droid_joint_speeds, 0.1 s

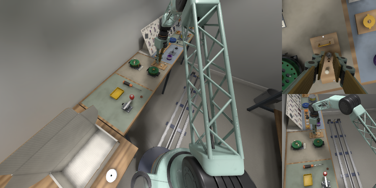R joints -8 57 70 0 53 145, 992 137 62, 0 1 -100, 68 -73 0, 25. Torso joints 166. Base. Camera 52 219 725, 57 7 -82, 12 -99 0

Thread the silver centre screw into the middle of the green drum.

[0.00, 0.03, 0.01, 0.00, -0.04, 0.00, 0.86, 0.000, 0.000, 0.000, 0.00]
